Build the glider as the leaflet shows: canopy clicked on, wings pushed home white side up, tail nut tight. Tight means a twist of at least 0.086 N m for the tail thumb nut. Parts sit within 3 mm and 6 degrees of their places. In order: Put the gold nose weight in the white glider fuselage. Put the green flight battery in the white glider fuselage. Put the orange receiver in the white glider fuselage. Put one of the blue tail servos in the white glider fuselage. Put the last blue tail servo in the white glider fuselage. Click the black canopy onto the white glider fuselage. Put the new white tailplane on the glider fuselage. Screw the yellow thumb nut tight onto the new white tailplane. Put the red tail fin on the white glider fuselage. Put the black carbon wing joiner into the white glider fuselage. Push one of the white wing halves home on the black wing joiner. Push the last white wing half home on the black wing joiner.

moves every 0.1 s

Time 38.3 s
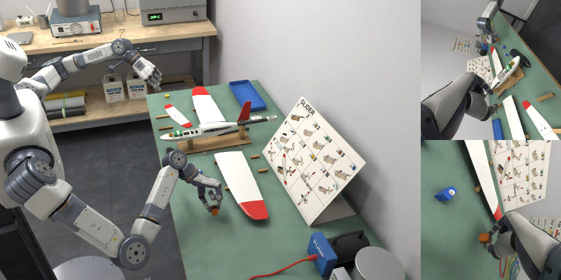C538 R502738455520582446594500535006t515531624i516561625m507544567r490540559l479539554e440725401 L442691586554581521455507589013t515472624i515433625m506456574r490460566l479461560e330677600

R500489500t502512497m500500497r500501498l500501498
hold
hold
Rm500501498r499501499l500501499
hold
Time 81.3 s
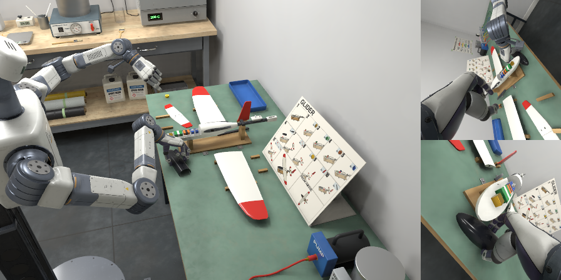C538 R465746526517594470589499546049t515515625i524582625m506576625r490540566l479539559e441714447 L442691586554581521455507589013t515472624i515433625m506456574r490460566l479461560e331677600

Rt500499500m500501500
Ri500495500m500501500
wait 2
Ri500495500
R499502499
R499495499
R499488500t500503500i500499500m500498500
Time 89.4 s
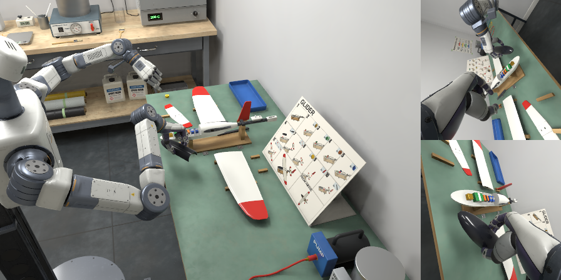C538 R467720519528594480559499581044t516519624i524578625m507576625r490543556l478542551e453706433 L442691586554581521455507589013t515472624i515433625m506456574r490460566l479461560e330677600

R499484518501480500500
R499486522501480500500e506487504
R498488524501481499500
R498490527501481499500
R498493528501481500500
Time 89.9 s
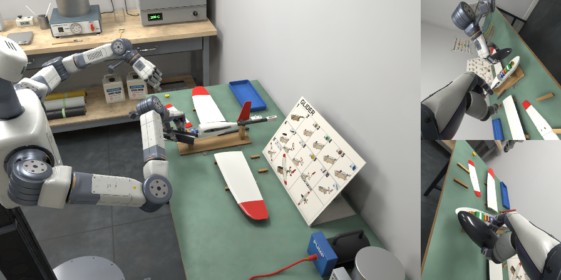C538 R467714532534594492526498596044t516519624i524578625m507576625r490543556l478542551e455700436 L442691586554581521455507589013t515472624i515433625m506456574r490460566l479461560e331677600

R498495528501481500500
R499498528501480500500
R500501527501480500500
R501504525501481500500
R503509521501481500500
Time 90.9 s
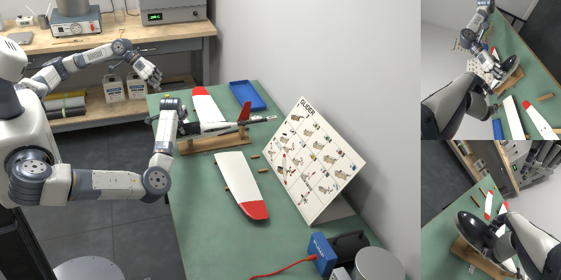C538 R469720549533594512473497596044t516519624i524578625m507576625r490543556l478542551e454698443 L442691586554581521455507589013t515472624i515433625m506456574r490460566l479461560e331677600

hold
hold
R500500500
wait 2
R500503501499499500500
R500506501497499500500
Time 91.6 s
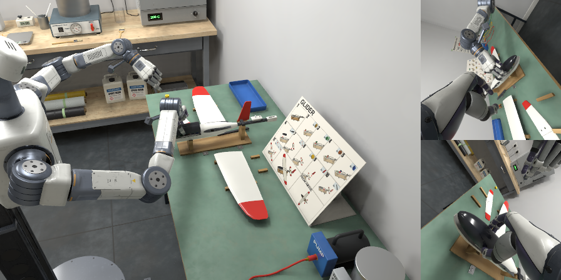C538 R469721549533594511473498596044t516519624i524578625m507576625r490543556l478542551e454698443 L442691586554581521455507589013t515472624i515433625m506456574r490460566l479461560e331677600

R500509501497499500500
R501509501498500499500
R501508500
R501506500499500500500
R500505500
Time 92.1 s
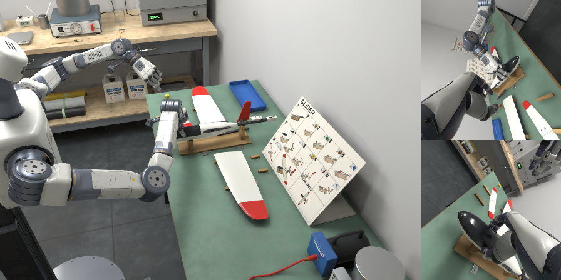C538 R469724549533594509472501596044t516519624i524578625m507576625r490543556l478542551e453698444 L442691586554581521455507589013t515472624i515433625m506456574r490460566l479461560e331677600

R500504500
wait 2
R500502499
R500500500
R500498500
R500497500
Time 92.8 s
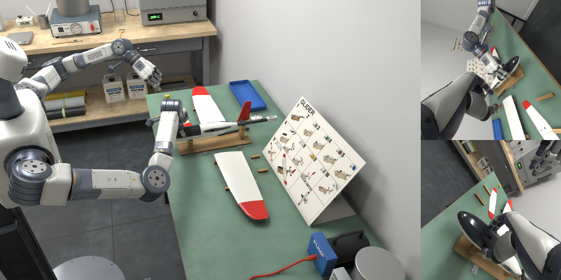C538 R469724550533594508472501596044t516518624i524578625m507576625r490543556l478542551e453698445 L442691586554581521455507589013t515472624i515433625m506456574r490460566l479461560e331677600

hold
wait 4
Lt500502501i499498501
Lt500510502i499488502
Rt499517497i499494500m499490498 Lt500523502i499476501
Lt501531500i500469498
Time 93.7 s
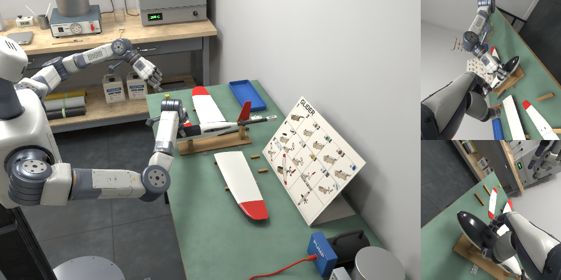C538 R469724550533594508472501596044t516518624i524578625m507576625r490543556l478542551e453698445 L442691586554581521455507589037t514488626i514416627m506456575r490460566l479461560e331677600

Lt501529497i501475497
R500498499 Lt500519497i501484497
Lt500509498
hold
hold
Le502505499
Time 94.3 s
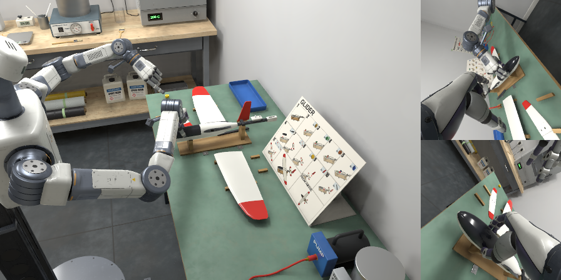C538 R469724549533594509472501596043t516519624i523578625m506576626r490543556l478542551e453698445 L442691586554581521455507589072t515512623i515394624m506456575r490460566l479461560e331677600

R500498500 Le505513498
Le508521496
Le510523495
Le512524494
Le514525493
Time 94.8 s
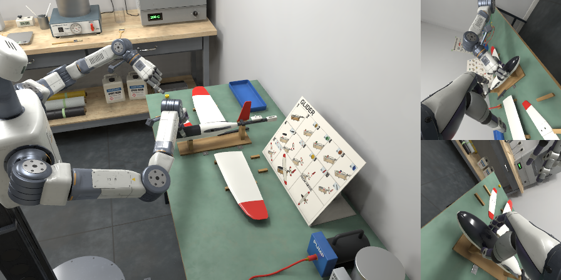C538 R469724549533594509472501596043t516519624i523578625m506576626r490543556l478542551e453698445 L442691586554581521455507589072t515512623i515394624m506456575r490460566l479461560e335687597

Le517526491
Le519527489
Le521527487
Le522525486
hold
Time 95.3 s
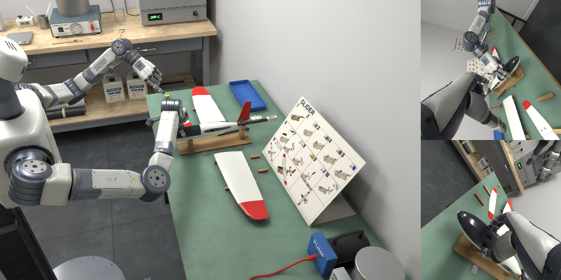C538 R469724550533594509472501596043t516519624i523578625m506576626r490543556l478542551e453698445 L442691586554581521455507589072t515512623i515394624m506456575r490460566l479461560e345701591

Rt498516497m500489497
Le502501499
hold
hold
Rt498511498i499496499m500493498 L496499501500497501500t500488502i500507502
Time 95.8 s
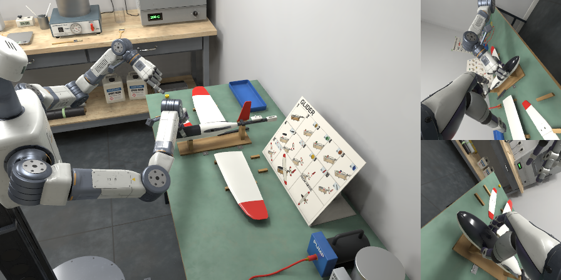C538 R469724550533594509472501596044t516519624i523578625m507576626r490543556l478542551e453698445 L442691586554581521455507589072t515512623i515394624m506456575r490460566l479461560e346703590

Rt499503500i500499500m500498500 L490498504499494502500t500484501i500512502
Rt500499500i500501500m500501500 L482500508498489503500t500486499i500512501
R500497499t500497500i500503500m500503500 L476504510497484505500i500508499
R499493499t500494500i500505500m500506500 L472507512497482505500t500495501i500507501m500500499r500500499l500500499
R498486499t499490500i500509500m499509500r500499502l500498504 L471509513496481505500t500501501i500503499m500501500r500500499l500501500
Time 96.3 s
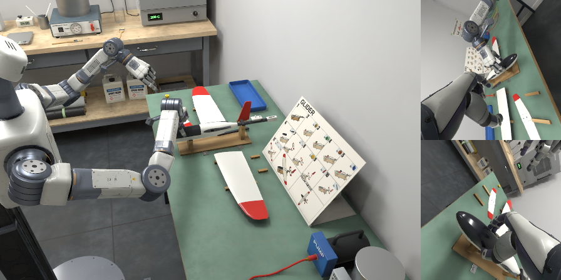C538 R470722549534594509472501596050t516515625i523581625m507580626r490543556l478542551e453697445 L432692590543586529436507577047t515495623i515409625m506456574r490460566l479461559e335702592

R498474500t499492500i500505500r500498506l500499503 L471510513496481505500t500499498i500503497m500501500r500499500
R499466500m499503499r500498504l501498506 L472510513496482505500t500497500i500504500r500499500l501500500
R500473500r500497504l501499504 L472510513495482505500t500501499i500500498r500500501e473499497
R500486500r500498503l501499504 L472511513495481505500t500500499i500500499m500499500e475504494
R500495501r500499503l500500502 L472511513495481504500t500496500i500504499m500499499r500500499
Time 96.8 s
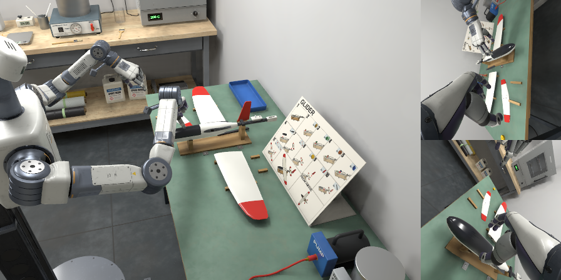C538 R469710549533594509472501596064t515507625i523586625m506586625r490539562l479539558e455691446 L415698598525591533413506549044t516494623i515413623m506457574r490460566l479461559e319702590

Rl500500502 L472511514495482504500t500501500i500499499m500499500r499500500
R500500500r500500502 L471512515494482503500t500501499r499500500
Rr500501502 L471512514494481503500t501503498r500500501
L471513514494481503500
L471513514494481502500t498500499
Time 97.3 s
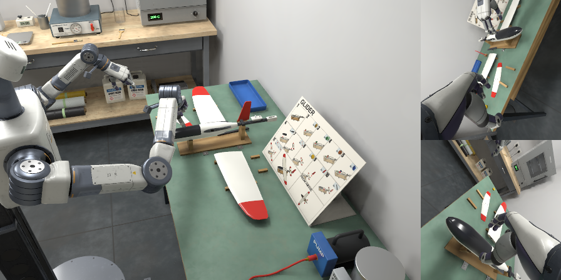C538 R469709549533594509472501596064t515507625i523586625m506586625r490540566l479539560e455691447 L399704605509595528401505517045t516495621i515412622m506456574r490460566l479461559e308707584

L471513514493481501500
L471512514494482501500
L471513515494482501500
L471514514494481501500
L471514514493481500500
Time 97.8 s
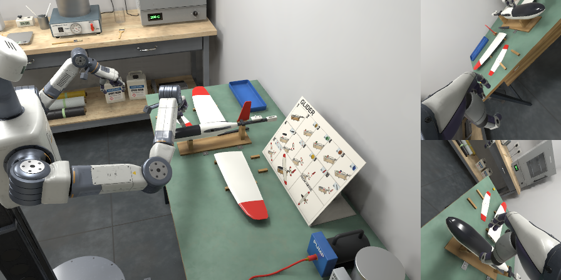C538 R469709549533594509472501596064t515507625i523586625m506586625r490540566l479539560e455691447 L385711611501598519401504485045t514494621i515412622m506456574r490460567l479461559e302716575

L471514514494482500500
L470514515494482499500t501500500
L470514515494481499500
L471515515494481498500
L470516515494481498500t499500500
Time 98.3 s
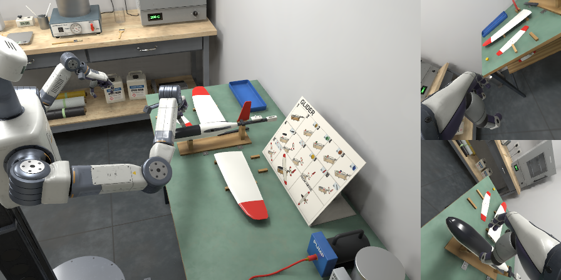C538 R469710549533594509472501596064t515507625i523586625m506586625r490540566l479539560e455691447 L367719619499600506414502449045t515494621i515412622m506456574r490460567l479461559e298723565

L470516514495482497500
L469516514495482497500
L469517514495481497500t501501500
L470518514495481496500
L471519514496482496500
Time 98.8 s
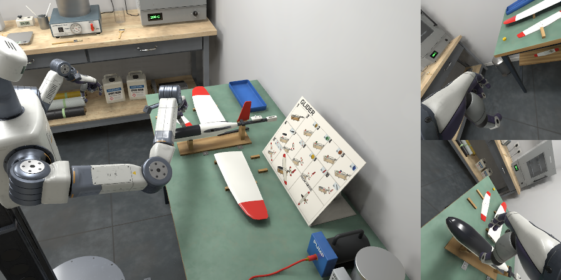C538 R469709549533594509472501596064t515507625i523586625m506586625r490540566l479539560e455691447 L351728627506600496437501422045t514494621i515412622m506456574r490460567l479461559e296729556

L472520513496483496500t499500500
L478519510497487497500t499500500
L486515506499491498500
L493508503t501500500
L498503501500499500500
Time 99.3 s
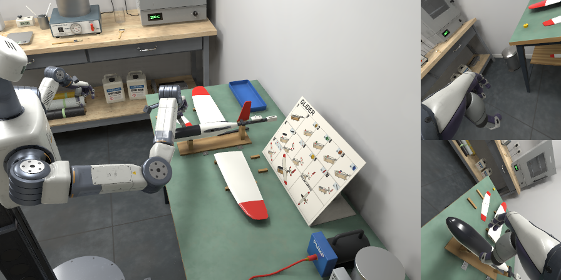C538 R469709549533594509472501596064t515507625i523586625m506586625r490540566l479539560e455691447 L341737631512599494454500411045t514495621i515412622m506456574r490460567l479461559e297733549

hold
hold
B501500497
B505499487
B510498472
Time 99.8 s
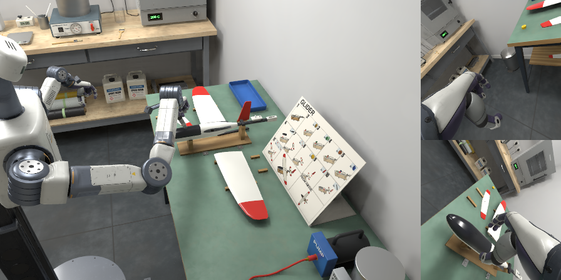C538 R470709548534594508474501596064t515507625i523586625m506586625r490540566l479539560e455691445 L344737631512599493453500412045t515494621i515412622m506456574r490460567l479461559e299732550

B516497457
B521497446
B525498436
B528499430
B529500427
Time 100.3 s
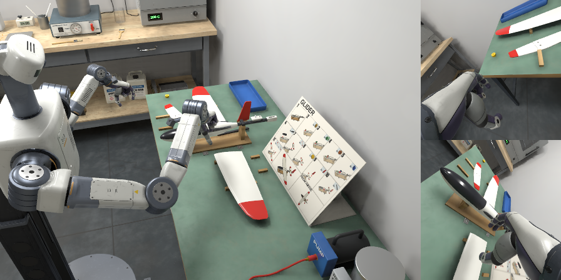C538 R502709518535594500497501600064t515507625i523586625m506586625r490540566l479539560e462691425 L399737629510599491433500426045t515494621i515412622m506456574r490460567l479461559e330732561

B528501427
B526502431
B524504437
B520505446
B516504458
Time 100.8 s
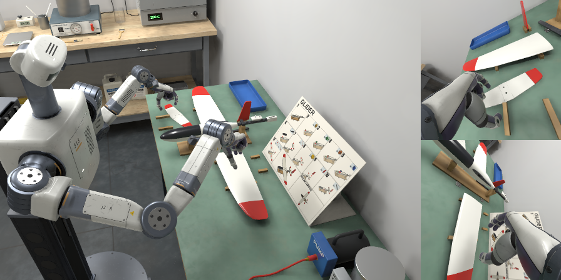C538 R524710486533594492521501598064t515507625i523586625m506586625r490540566l479539560e463691403 L450737618507599489418500443045t515494621i515412622m506456574r490460567l479461559e369732567

B510503472
B505502486
hold
hold
hold
